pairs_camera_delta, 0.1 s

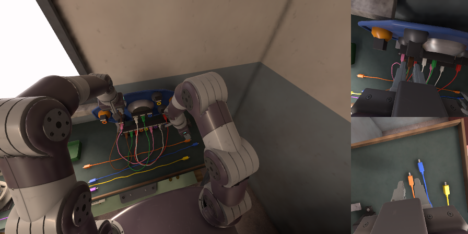R 64 100 755, 33 56 76, 28 71 -64, 25. L -274 -28 660, -10 37 92, 95 -23 20, 19. Base. Camera 695, 0 -66 -75

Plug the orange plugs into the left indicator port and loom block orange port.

R: position x=+0 y=+0 z=+0 | L: position x=-13 y=+10 z=-17 rotation rx=-0.1 ry=-5.0 rz=-4.9
